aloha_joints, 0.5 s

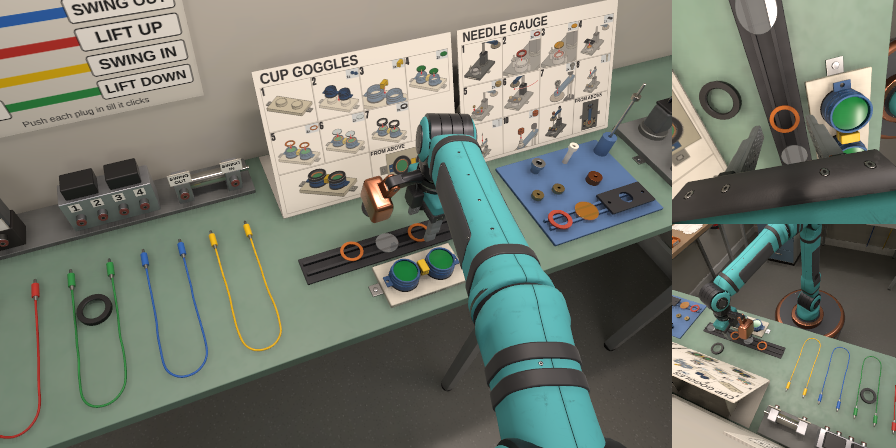R joints 17 2 102 0 75 -110, 648 -178 51, 0 0 -100, -100 -6 0, 60. Camera 152 186 821, 56 -21 -80, -30 -95 3
[0.294, 0.041, 1.787, 0.001, 1.312, -1.923, 0.54]

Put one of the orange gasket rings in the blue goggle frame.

[0.294, 0.046, 1.820, 0.001, 1.273, -1.923, 0.54]
